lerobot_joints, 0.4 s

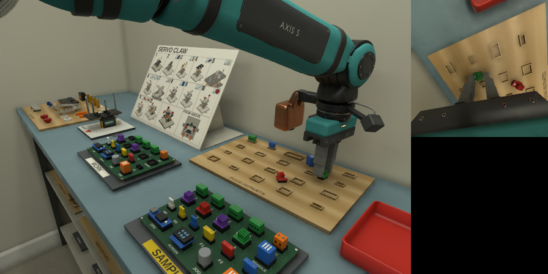R joints 25 20 87 0 72 -94, 773 -339 34, 0 0 -100, -93 37 0, 22. Camera 216 -405 313, 77 52 -38, 56 -83 0
{"j1.pos": 25.5, "j2.pos": 20.2, "j3.pos": 87.1, "j4.pos": 0.1, "j5.pos": 72.4, "j6.pos": -94.1, "grip.pos": 20}

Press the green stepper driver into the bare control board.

{"j1.pos": 25.5, "j2.pos": 20.2, "j3.pos": 86.9, "j4.pos": 0.2, "j5.pos": 72.7, "j6.pos": -94.1, "grip.pos": 0}
